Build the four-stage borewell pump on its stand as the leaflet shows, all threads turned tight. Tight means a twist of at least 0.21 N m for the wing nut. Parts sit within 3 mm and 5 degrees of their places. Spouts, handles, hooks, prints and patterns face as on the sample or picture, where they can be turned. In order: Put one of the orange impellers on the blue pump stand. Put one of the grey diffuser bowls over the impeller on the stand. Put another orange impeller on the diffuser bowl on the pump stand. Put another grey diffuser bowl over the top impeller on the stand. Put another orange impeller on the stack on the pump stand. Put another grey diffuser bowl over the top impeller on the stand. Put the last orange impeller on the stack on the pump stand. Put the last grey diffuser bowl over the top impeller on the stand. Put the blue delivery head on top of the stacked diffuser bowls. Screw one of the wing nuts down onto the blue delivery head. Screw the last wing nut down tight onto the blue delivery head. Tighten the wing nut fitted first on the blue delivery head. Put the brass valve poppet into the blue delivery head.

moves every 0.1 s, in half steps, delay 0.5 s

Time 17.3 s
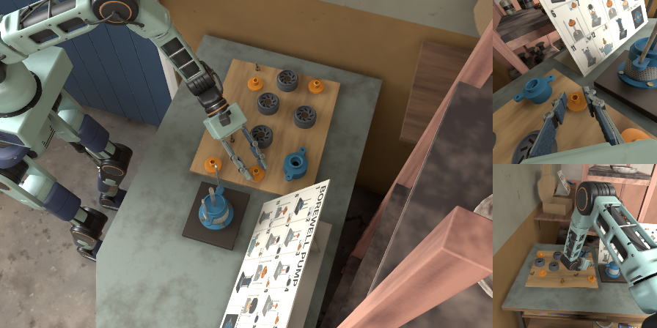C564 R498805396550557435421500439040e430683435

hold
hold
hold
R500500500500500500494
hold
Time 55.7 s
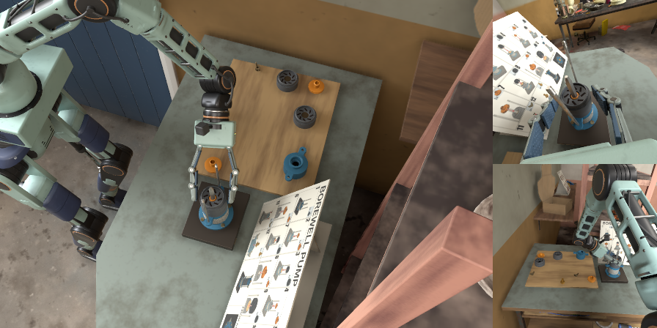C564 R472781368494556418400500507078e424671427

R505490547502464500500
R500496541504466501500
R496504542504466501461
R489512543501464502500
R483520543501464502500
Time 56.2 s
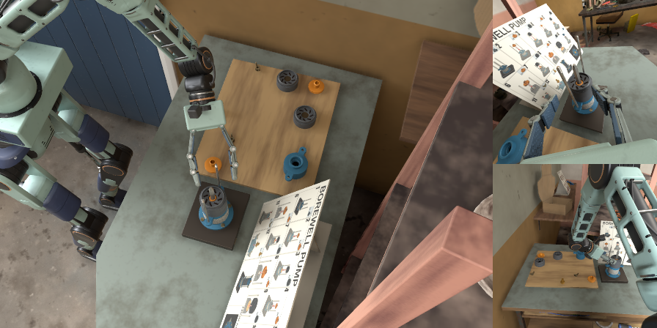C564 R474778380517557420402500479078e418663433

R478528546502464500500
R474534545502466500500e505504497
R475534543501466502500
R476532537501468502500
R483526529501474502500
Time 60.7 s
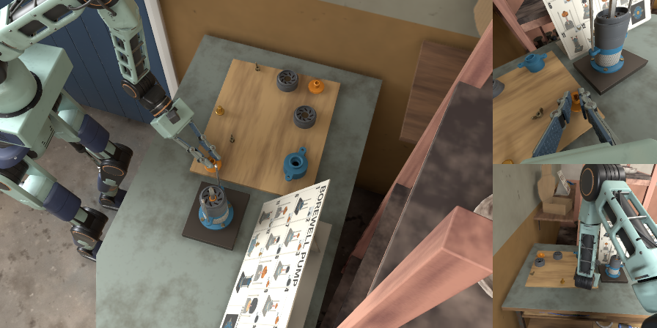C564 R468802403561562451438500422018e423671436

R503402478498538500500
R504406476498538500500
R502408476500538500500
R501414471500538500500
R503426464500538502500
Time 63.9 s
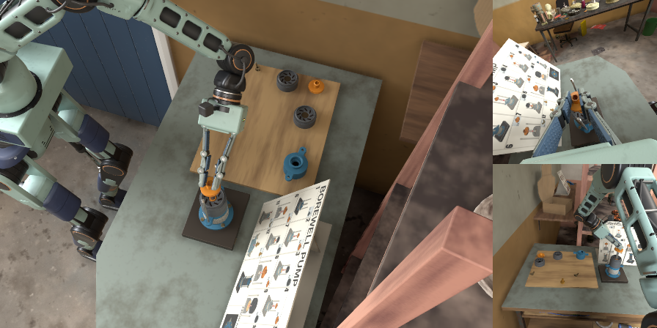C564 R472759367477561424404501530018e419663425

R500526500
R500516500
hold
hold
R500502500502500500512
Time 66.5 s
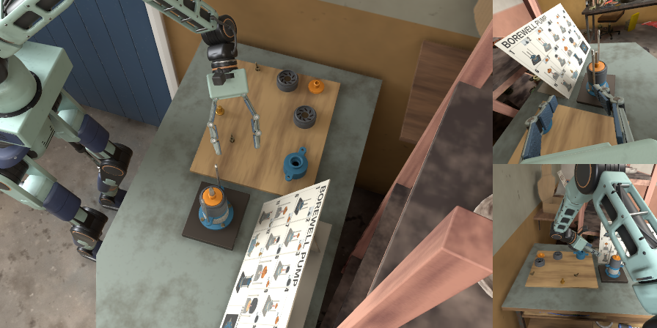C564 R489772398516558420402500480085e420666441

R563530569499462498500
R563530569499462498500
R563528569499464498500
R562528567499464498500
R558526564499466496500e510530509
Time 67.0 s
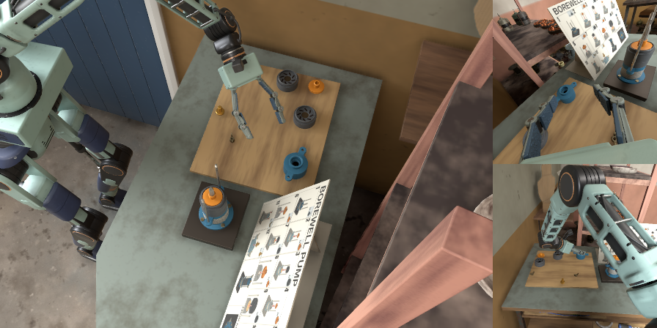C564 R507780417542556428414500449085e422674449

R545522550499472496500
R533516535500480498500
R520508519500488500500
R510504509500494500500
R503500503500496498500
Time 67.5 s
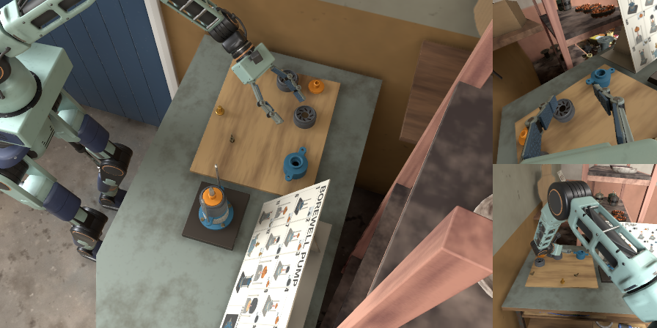C564 R524788436564554445436499424085e425683456

hold
hold
hold
hold
R505510497
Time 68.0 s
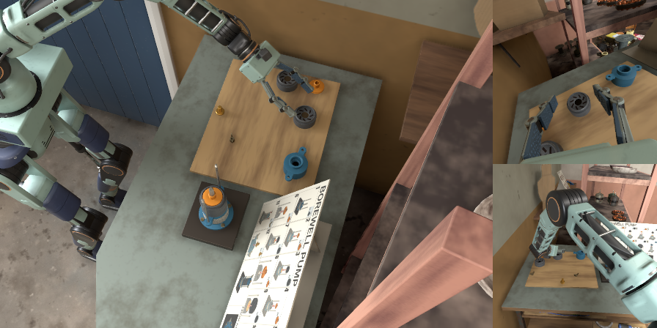C564 R530791443572553454446500416085e427687457

R510520494
R515536491
R515548489
R513550491
R510544494500500500500
R505530497
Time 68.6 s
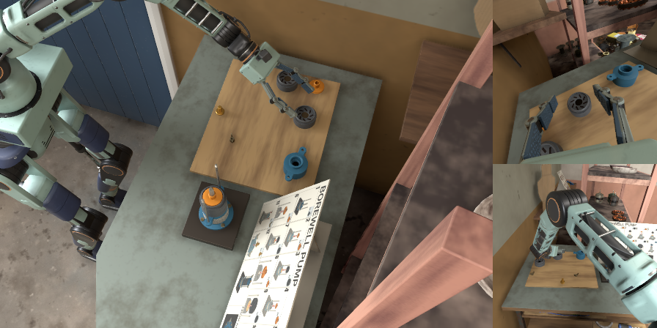C564 R531793443572552455447500415085e427688457

R500520498
R500510500
hold
hold
R500500500500500500473
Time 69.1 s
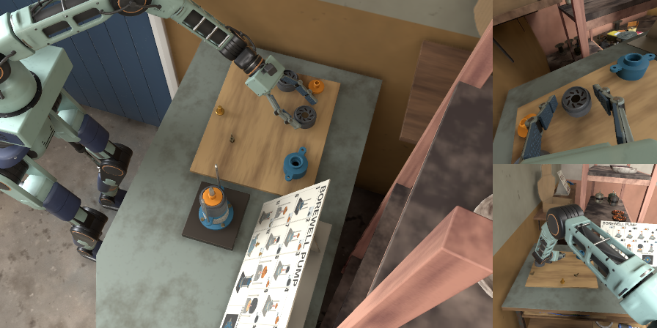C564 R534804441572552454447500415085e430699457

hold
hold
hold
hold
hold
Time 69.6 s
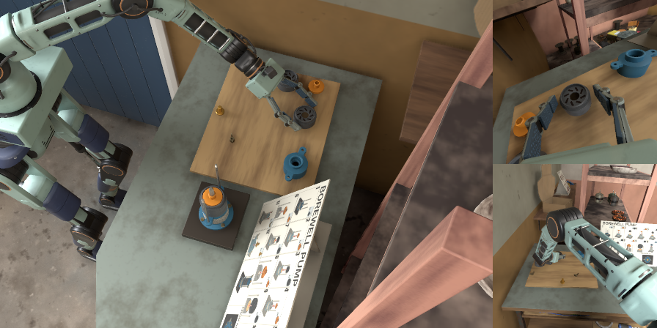C564 R534806441572552455447500415085e431702457

hold
R500500500500500500490
hold
hold
hold
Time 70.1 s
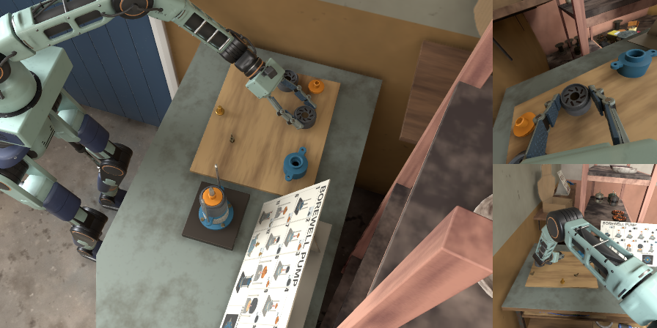C564 R534806441572552455447500415065e431702457

hold
R500488500500504500500
R499470498500508500500
R495446495500516500500
R487430486500524500500
R475420469500528500500
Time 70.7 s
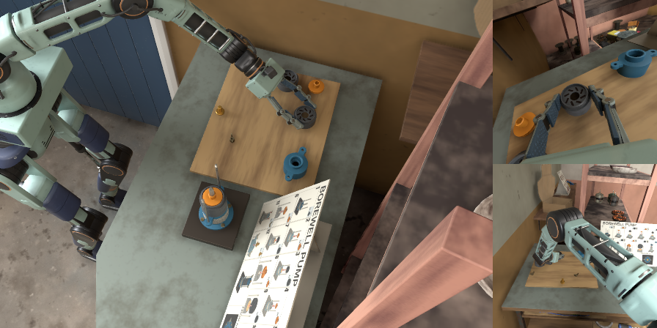C564 R534806441572552455447500415065e431702457

R463422452500530500500
R453430441500528502500
R446434435500526502500
R445440433500526500500
R445442431500528500500e483450471
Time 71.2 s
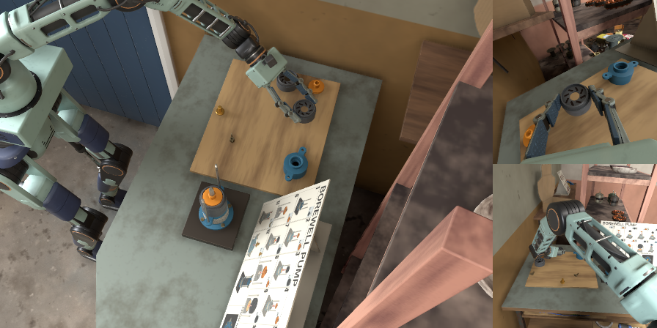C564 R532794438565552445435500424065e429696457

R445442431500528502500e481452468
R443442430500528502500e481454470
R441442430498528500500
R443442430498528500500
R443442430500528502500
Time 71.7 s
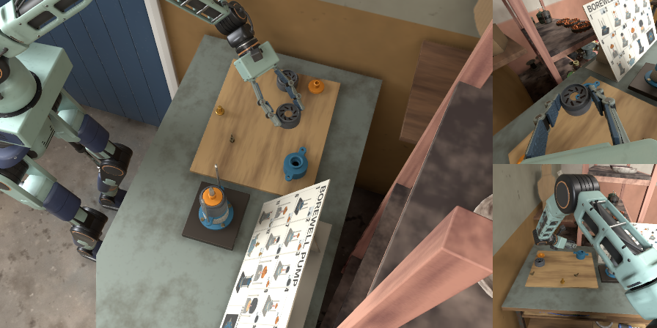C564 R519775422550553431419501442065e424679452

R443444430500528502500
R442450428498528500500
R440458425498528500500
R437472422500530502500
R433482420500530502500
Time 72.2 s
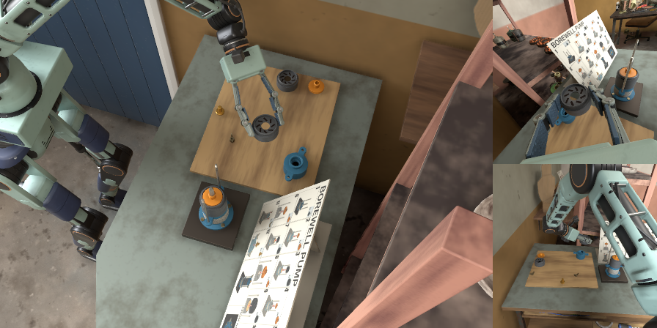C564 R503759404531553421407500464065e418665444

R435494422500528500500
R440500427500526500500
R453504441500520500500
R467504459500514500500
R481502479500508500500
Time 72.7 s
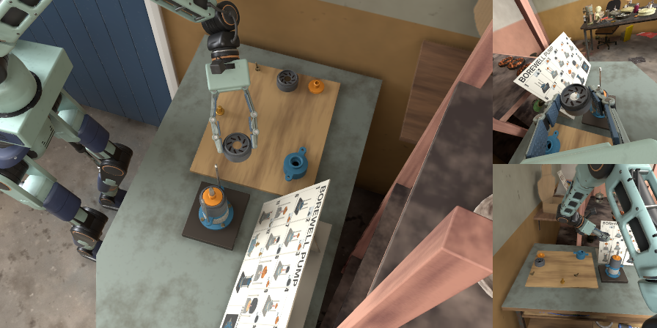C564 R486748383509553415401500490065e412657436

R490500489
R497500495498502501500
hold
R500502500500500500500
hold
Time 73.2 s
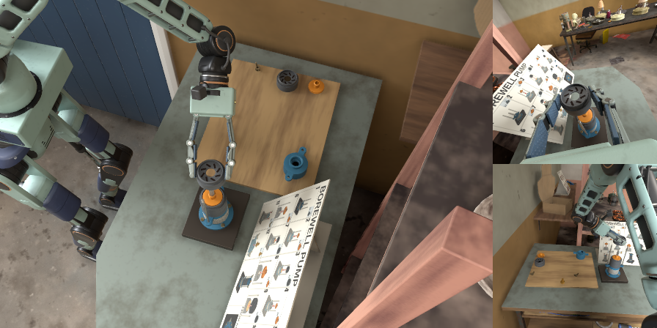C564 R474748368494553415400500508065e411655430

hold
hold
R500510500
R500522500
R500542500
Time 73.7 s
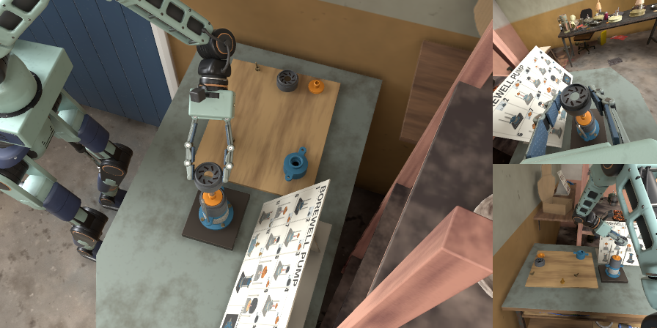C564 R472748367492552415400500510065e411655430

R498558501
R498568501
R500568500
R500564500
R500558502
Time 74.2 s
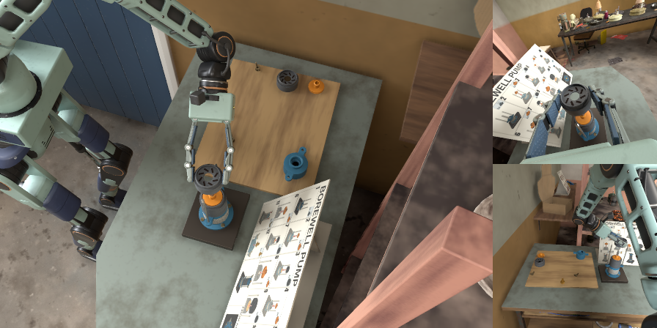C564 R472752367492552415400500510065e412656430

R500542502
R502524500
R500516500
R500514500
R500508500
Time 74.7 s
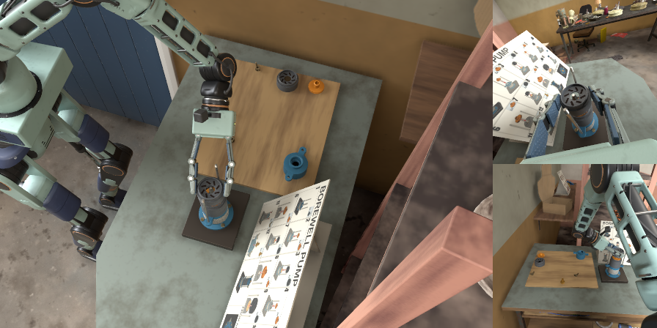C564 R472770367492552415400500510065e420665431

hold
hold
R500502500502500500513
R500500500
hold
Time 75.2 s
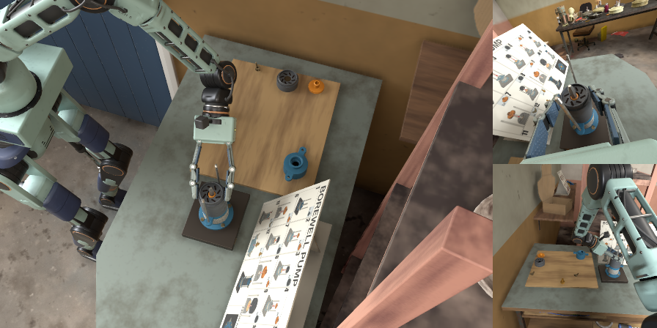C564 R472775367492552415400500509065e423670431

hold
hold
hold
hold
hold
R501496513500496500500
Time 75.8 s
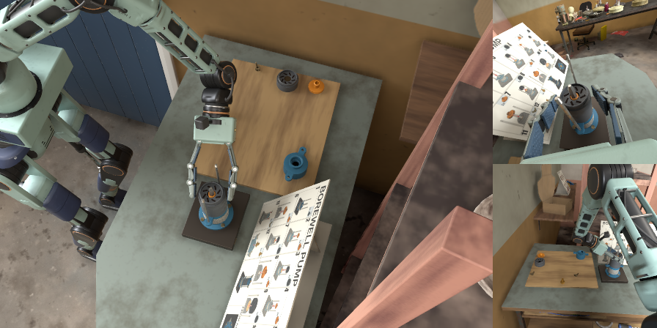C564 R472775367492553415400500509078e423670431

R504490532500490500500e489486510
R506482559498480500500
R509478579498474500500
R515480588500470500500
R524488584500468500461
R538500586500466500500
R554510590500468500500
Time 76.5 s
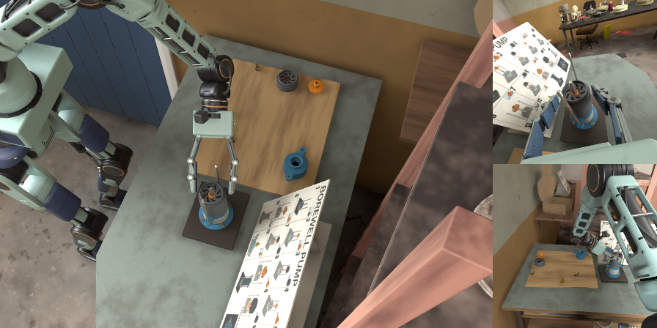C564 R473774372497553415400500504078e422668432

R563518588500468500500
R569522585500466500500
R570522583500466500500
R569522585500464500500
R567522585500464500500
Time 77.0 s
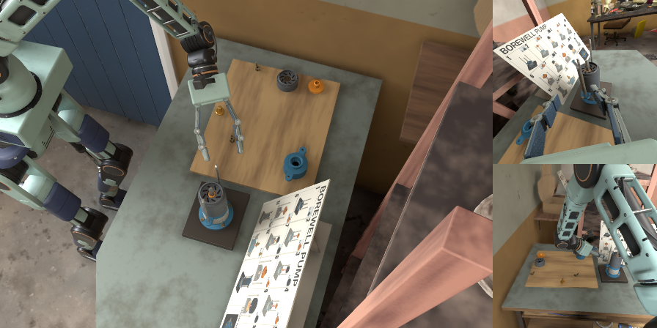C564 R479770393520552417403500477072e416662443

R569522585500464498500
R569522585500464498500e513526516
R570522583500464498500
R568522583500464498500
R567522585500464500500
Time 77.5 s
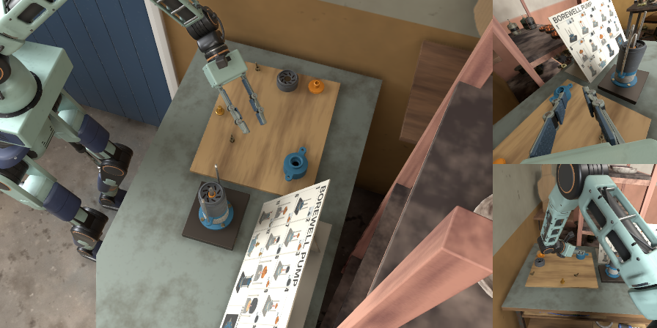C564 R499777418547552428416500445039e418668452

R569520585500464500500
R570520583502464499500
R568520581502464499500
R563520578500464498500
R552516564500470500500
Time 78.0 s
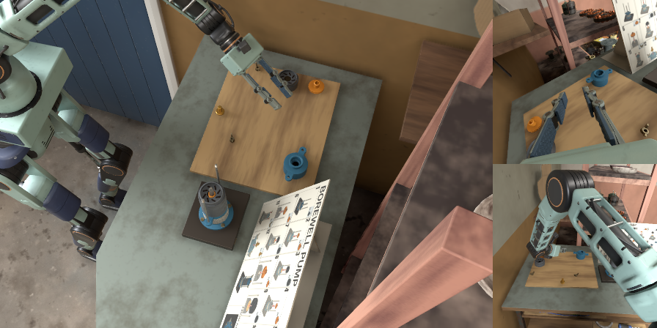C564 R518783442568552447439500421039e421676457

R538510547500480500500
R524504527502488499500
R511504513502492499500
hold
hold
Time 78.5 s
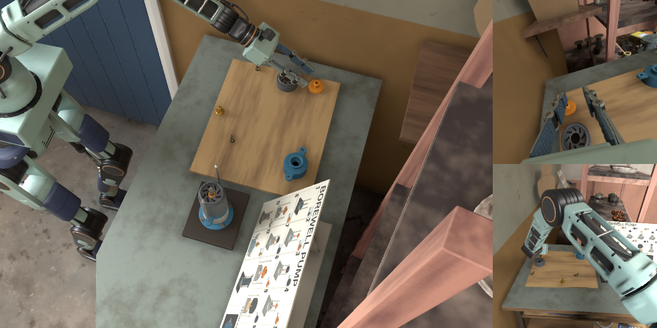C564 R536789464581552471467499406039e425687461

R500500500
hold
hold
R504510499
R509520498
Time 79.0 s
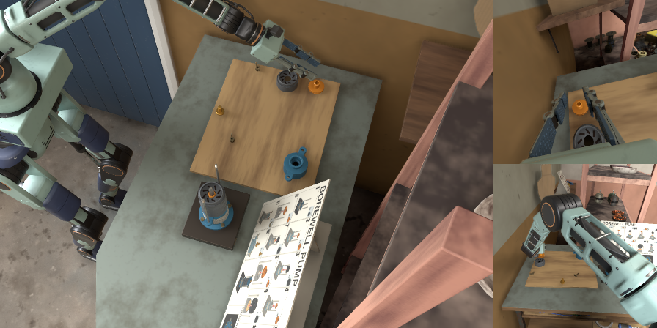C564 R540790469583552479475500403039e426691461

R516538496
R519548497
R516552496
R509544496
R504530499
R502520500
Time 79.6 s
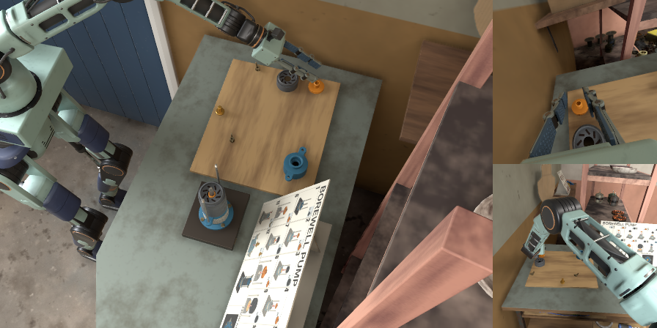C564 R542793469583552479475500403039e427693461

R500510500
hold
hold
R500500500500500500474
hold
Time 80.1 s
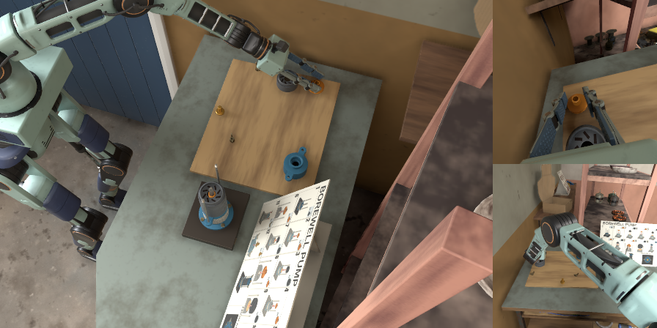C564 R545804469583552479475500403039e430705461

hold
hold
hold
hold
R500498500500500500494
hold
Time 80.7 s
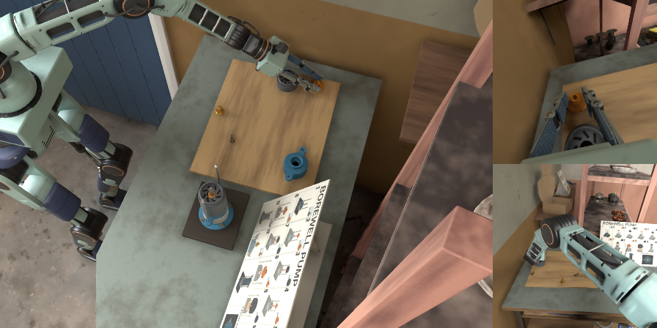C564 R545805469583551479475500403030e430706461

R500500500
hold
hold
hold
hold
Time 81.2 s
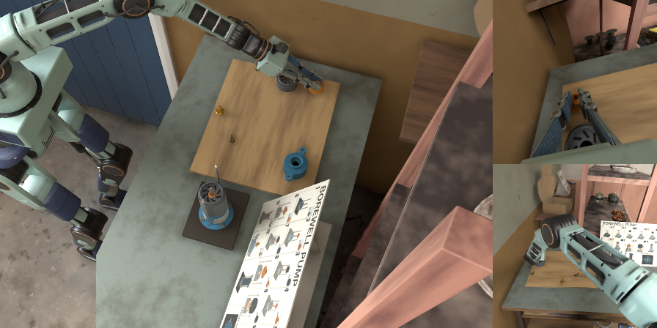C564 R545805469583552479475500403018e430706461

R500486500500504500500
R500470498500510500500e498486500
R497452495500518500500e496478501
R491440485500526502500e494470500
R477430468500532502500e493456496
R463432450500536500500
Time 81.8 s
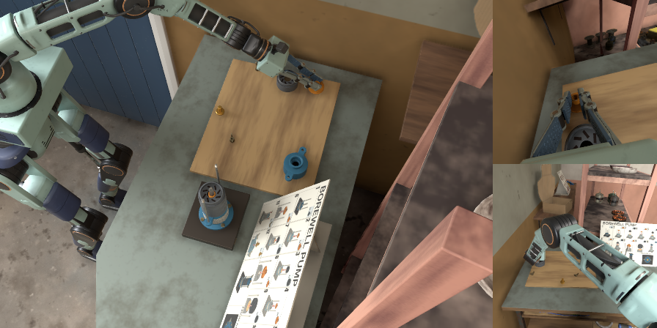C564 R545805468583552478475500403018e430706461

R455440433498534500500
R449448425498532501500
R444452418500532502500
R444454418500534500500
R444454418500536500500
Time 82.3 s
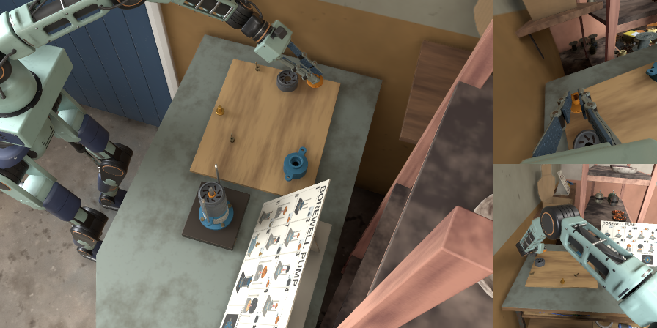C564 R542792465577552464457500410018e428698461

R444454418500536502500
R444454418500536502500
R444456418498536500500
R444454418498536500500
R444454418500534500500e492470465
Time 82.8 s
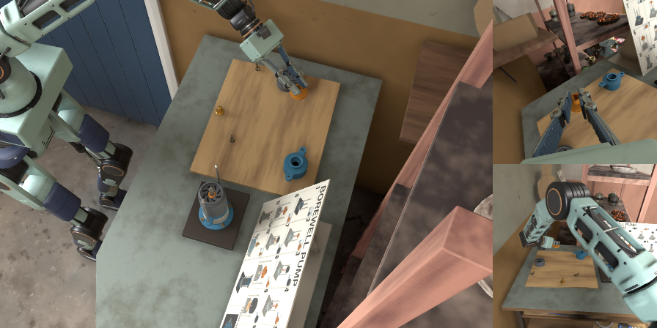C564 R527776443561552440430500429018e424683457

R445454416500534500500
R443454416500536502500
R444454418498536501500
R444456420498534500500
R443460416500534500500
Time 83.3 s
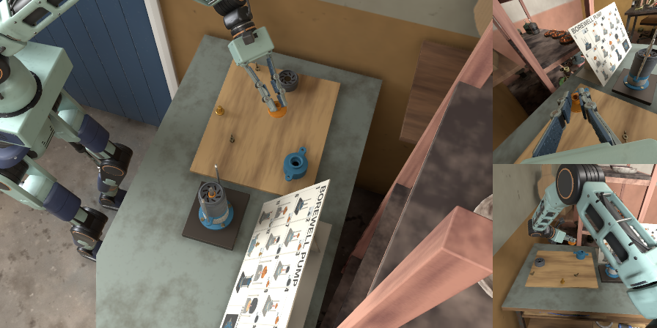C564 R511763421539552424411500455018e421672451

R441464415500534500500
R441476413500536500500
R441488415500536502500
R441496415498536501500
R444502420500532500500
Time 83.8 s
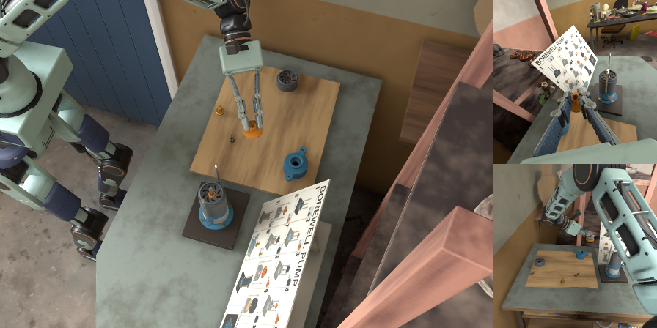C564 R496751399513552415401500485018e418664442

R452504435500526500500
R466502452500518500500
R482502475500510500500
R491500487
R497500495498502501500
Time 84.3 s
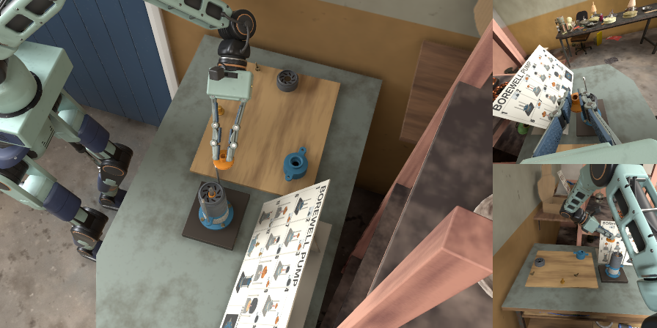C564 R481746378487552415401500515018e417661433

hold
R502500500500500500500
R500500500
hold
hold
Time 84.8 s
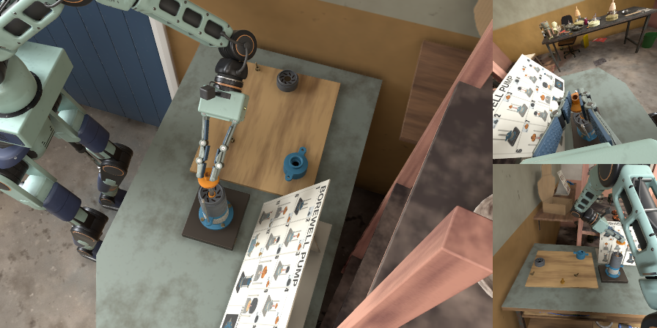C564 R472747367475552418404500529018e417661427

hold
R500512500
R500528500
R500544500
R500554500
R500550500
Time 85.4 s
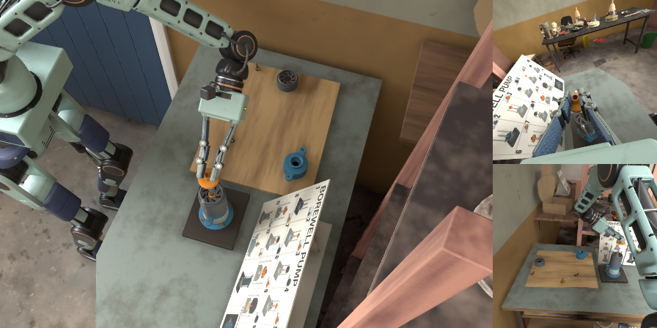C564 R473747367475551418404500530018e417662427

R500540500500502498500
R500534502
R500532500
R500528500
R500526500
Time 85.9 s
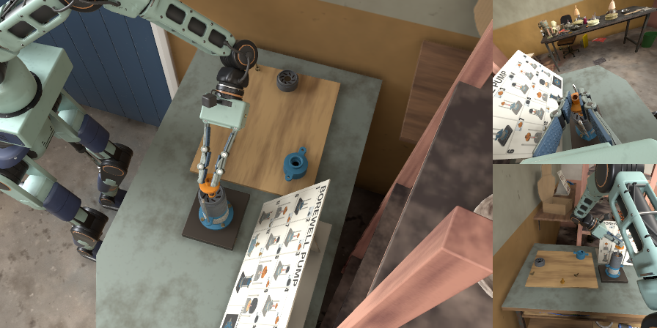C564 R473755367474551418405500530018e421666428

R500520500
R500514500
R500508500
hold
R500504500
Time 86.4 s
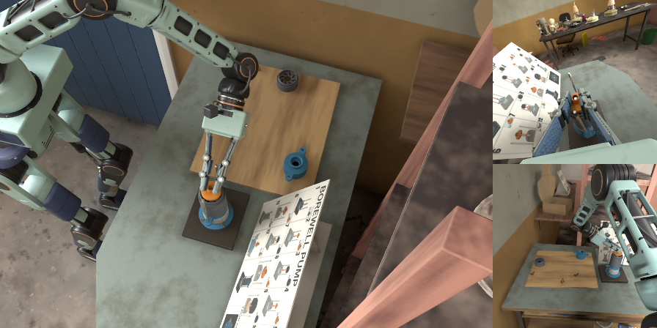C564 R473765367474551418405501531018e424672428

hold
R500504500502500500512
R500502500
R500496500
hold
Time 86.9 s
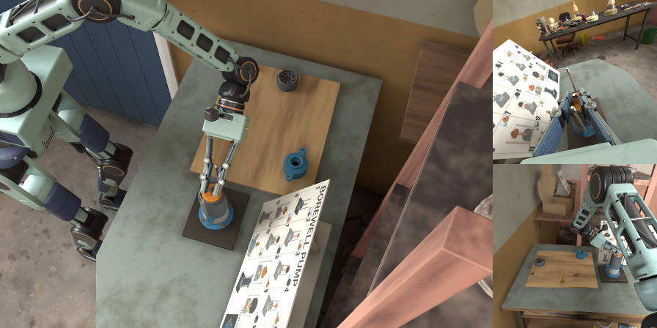C564 R473768367474551418405501531018e425674428

hold
hold
R503496511500494500520
R508492525500488500500
R515486549500480500500
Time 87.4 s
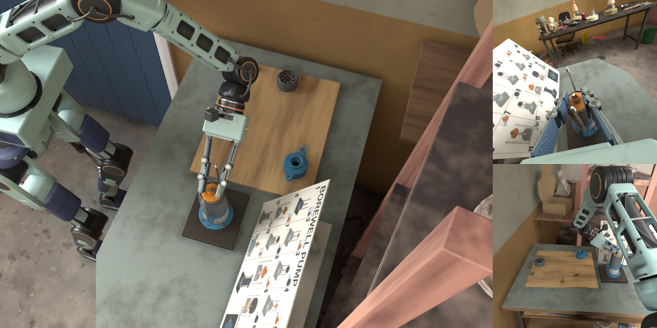C564 R473768367474552418405500531030e425673428

R523482565500474500500e481470528
R525480572500468500500
R527484575500466500535
R530496578500464500500
R535508583500464500500
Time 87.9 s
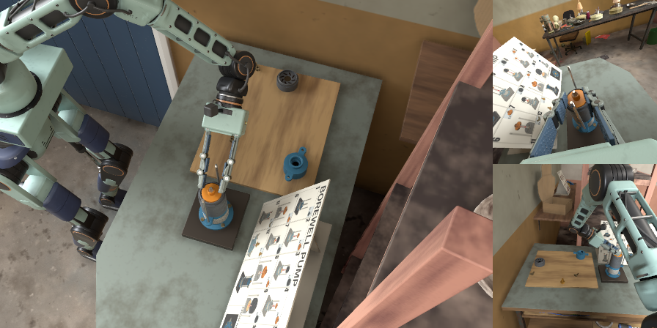C564 R474767371479552417403500525043e424671429

R538520588500464500500
R539526590500466500500
R538530588500466500500
R539530584500464500500
R537528583500462500500
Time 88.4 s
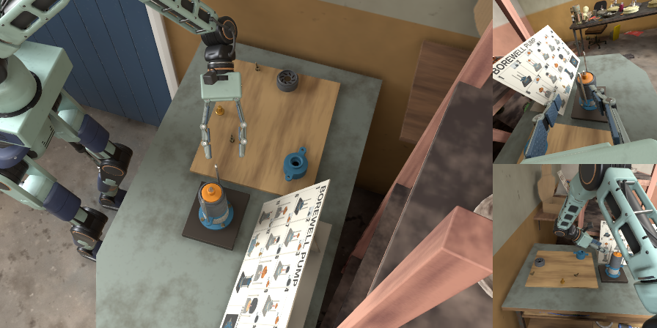C564 R482764391506552415400500493074e418664438

R537528583502464500500
R536528585502464500500
R537528583502464500500e501514521
R537530583500462500500e504516517
R539530584500462500500
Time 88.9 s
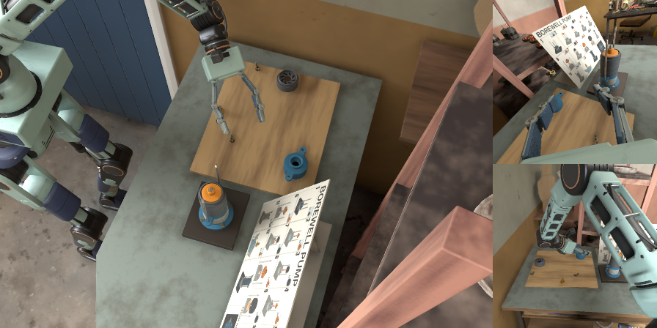C564 R492771415534552421408500461085e417666449

R538528586502462499500
R537528583502464499500
R537528583500464500500
R537528583500462500500
R537528583502462500500
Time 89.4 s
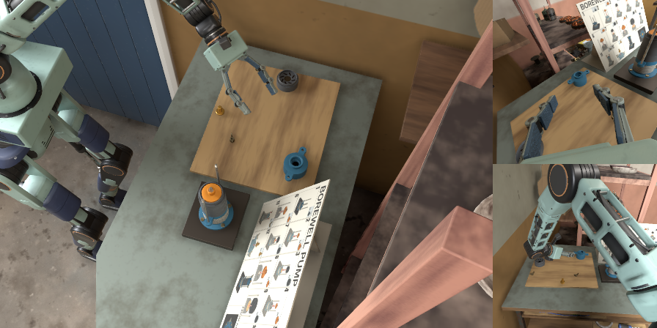C564 R503779438558552437427499432085e418670456

R534526577502466500500
R528520563500472500500
R518514544500480500500
R510506525502488499500
R505504512502494500500
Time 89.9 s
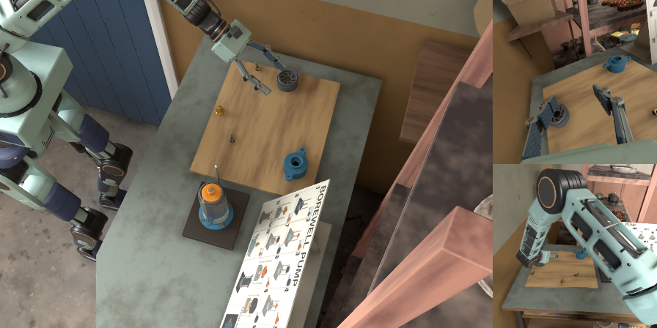C564 R513787461575553461454499411085e419676462

R503502503
hold
hold
hold
hold
